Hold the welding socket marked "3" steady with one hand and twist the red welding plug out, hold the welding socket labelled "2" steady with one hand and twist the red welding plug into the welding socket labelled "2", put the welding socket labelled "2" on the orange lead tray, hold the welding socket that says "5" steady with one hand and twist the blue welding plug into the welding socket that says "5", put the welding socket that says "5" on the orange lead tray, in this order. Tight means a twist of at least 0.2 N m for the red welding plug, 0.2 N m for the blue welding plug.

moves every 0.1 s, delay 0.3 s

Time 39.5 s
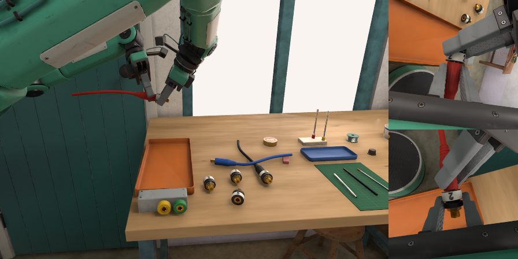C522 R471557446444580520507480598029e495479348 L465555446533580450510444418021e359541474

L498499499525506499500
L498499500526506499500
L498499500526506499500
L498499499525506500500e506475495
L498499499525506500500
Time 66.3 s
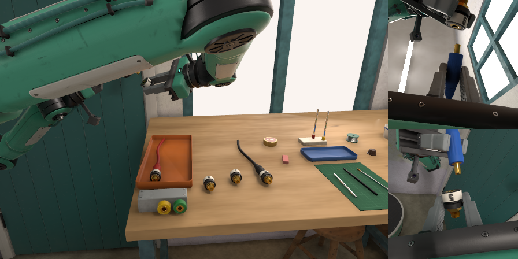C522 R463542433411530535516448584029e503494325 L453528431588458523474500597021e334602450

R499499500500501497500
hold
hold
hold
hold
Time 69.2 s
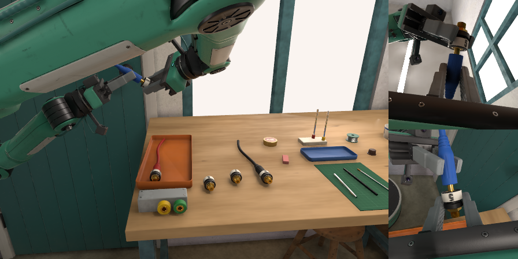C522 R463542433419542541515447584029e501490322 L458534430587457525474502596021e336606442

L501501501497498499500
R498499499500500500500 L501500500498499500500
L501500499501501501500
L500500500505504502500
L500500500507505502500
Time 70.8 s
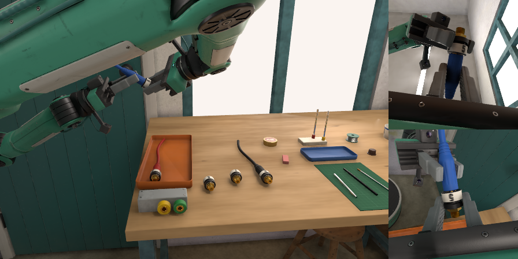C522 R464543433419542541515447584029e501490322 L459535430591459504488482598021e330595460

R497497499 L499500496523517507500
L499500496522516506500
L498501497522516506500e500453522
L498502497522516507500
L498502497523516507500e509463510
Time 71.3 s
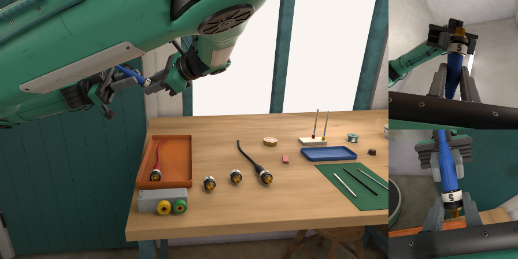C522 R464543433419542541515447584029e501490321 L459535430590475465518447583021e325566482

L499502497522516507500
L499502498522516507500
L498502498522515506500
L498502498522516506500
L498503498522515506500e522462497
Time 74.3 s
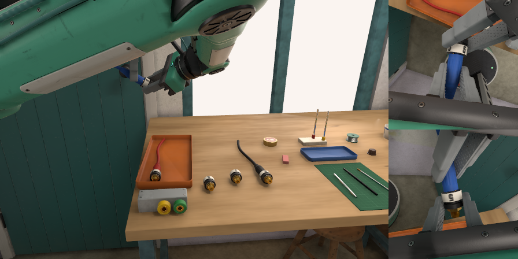C522 R463542433419542542515446583029e501490321 L456538430489599504524507403021e372486451

L498499500500500500500
hold
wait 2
L498500499501500500515
hold
hold
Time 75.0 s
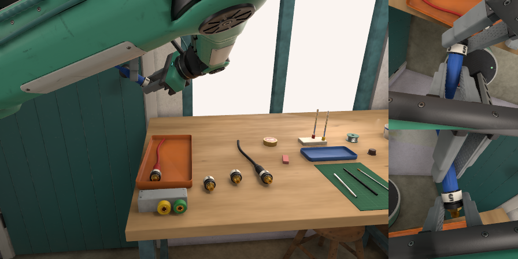C522 R463542433419542542515447583029e501490322 L456537431490599504525506403021e372486451

hold
hold
R500501498499503499500 L499496499
R502504497497508497500 L499492498500501501500
R506509494495515494500 L499485497
R509514490491522491500 L500479497
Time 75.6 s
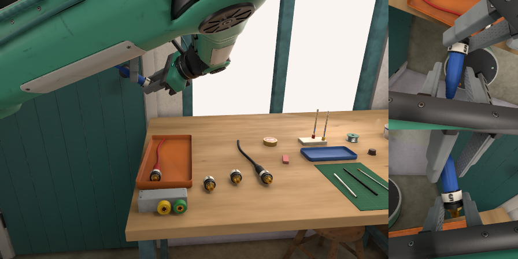C522 R463543433419542541515448584029e501490321 L456537431489599505525507403036e372485451

R511517488488527490500 L500478498
R512518487486529490500 L499483498
R513519486485530492500 L499490500
R514520485484530493500
R514520483483530495500
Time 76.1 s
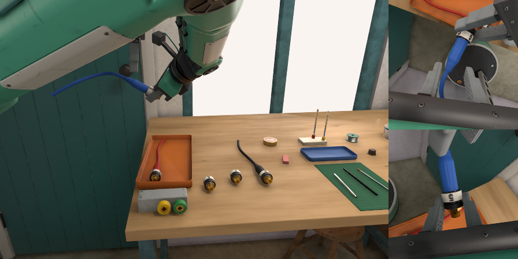C522 R468550428445560559540457581029e494478310 L457529430488599505524507403036e373483448

R513519482482530498500
R510515484485526500500
R507512487488520501500e477477532
R505511489490517502500e492492518
R506511489490517503500e501501510 L499499499501500500500
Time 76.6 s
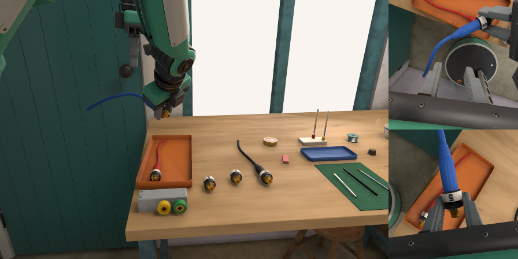C522 R476561420485582556577474558029e473450325 L457527430488599504524507403036e373483447

R506512487489520504500e505504507
R507513485488523506500e506505508 L498499499
R506515486489524507500e508506511
R505519486490523507500e510508514
R504518489493517505500e510509513
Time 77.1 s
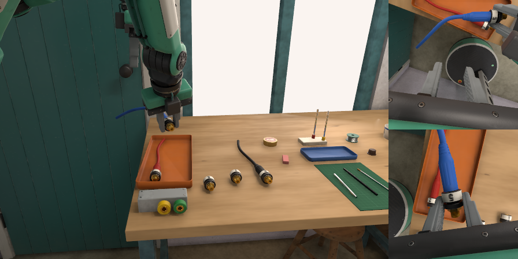C522 R481569413498591540594488532029e471448331 L457528430488599505524508403036e373482447

R502514493496510503500e508508511
R499508497498504502500e507506507
Re504504503
hold
hold
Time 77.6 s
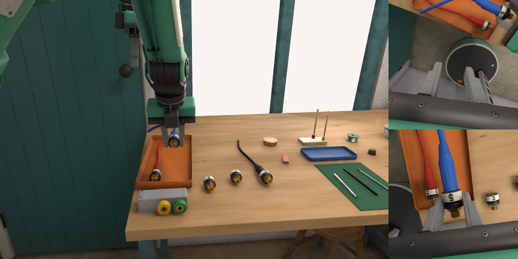C522 R483578408499596527600500502029e474451337 L457528430488599505524508403036e373482447

R499499499500501500500
R499502500501503502500
R498507501501505505500
R498513502501508508500e521520497
R498518503501510510500e524524498
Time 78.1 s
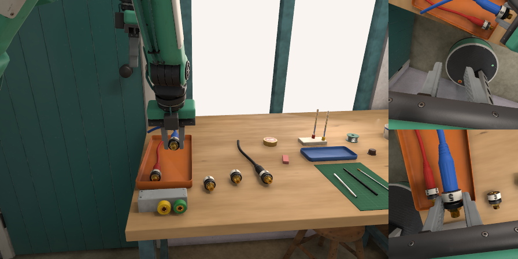C522 R483578408499596527600501501029e475451337 L457527430488599505524508403036e373482447

R498523502501508508500e522524505
R498526501501505504500
R498527500501502502500e511516522
R498527500e508514526
R498523500
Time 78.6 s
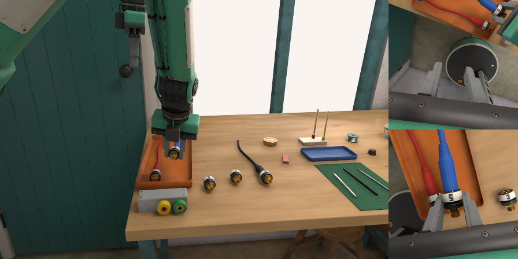C522 R483588409489595529598515488029e484461340 L458528430488599505524508403036e373482447

R499517499
R499510499
R499505499
hold
hold
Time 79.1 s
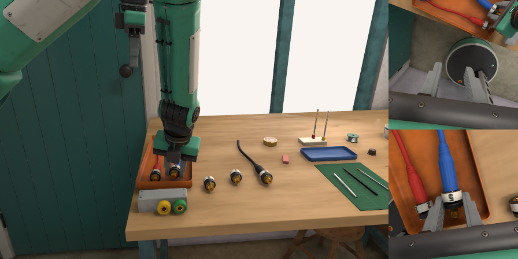C522 R483601409488595529598516487029e487467349 L457528430488599505524508403036e373482447

hold
hold
hold
R498499500500500500513
hold
hold
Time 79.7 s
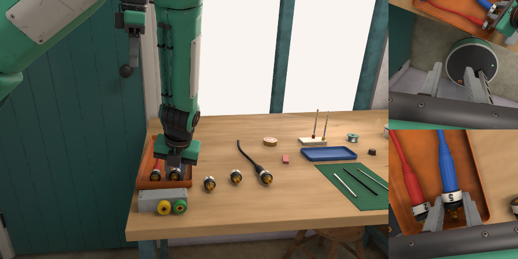C522 R483602409488595529598516487029e488467350 L457528430488599505524508403036e373482447

hold
R499498499
R500494498
R500488498
R500481497
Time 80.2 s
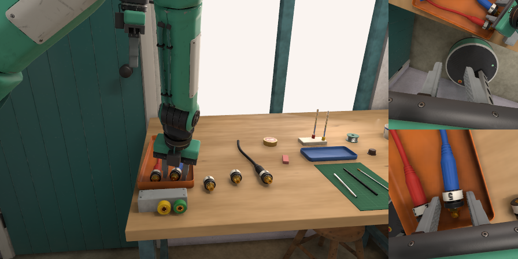C522 R483602409488595529598516487042e487467350 L457528430488599505524508403036e373482447

R500473495
R501466494
R501462493
R501459493
R501464493
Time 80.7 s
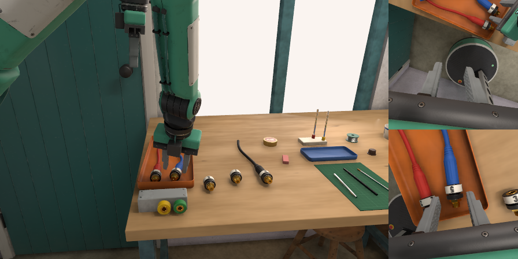C522 R483591407488595529598516487042e484460340 L457528430488599505524508403036e373482447

R501473495
R500484497499500500500
hold
R499498500
hold
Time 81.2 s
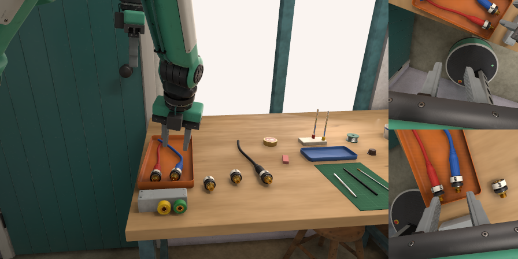C522 R484575404488595529598516487042e477453328 L457527430488599505524508403036e373482447

hold
hold
hold
hold
hold
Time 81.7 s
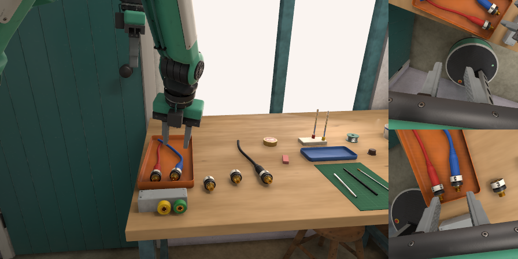C522 R484574404488595529598516487042e477453328 L457528430488599505524508403036e373482447

hold
hold
hold
hold
hold
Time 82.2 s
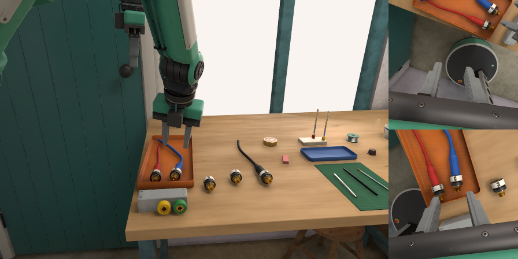C522 R484574404488595529598516487042e477453328 L457528430488599505524508403036e373482447

done
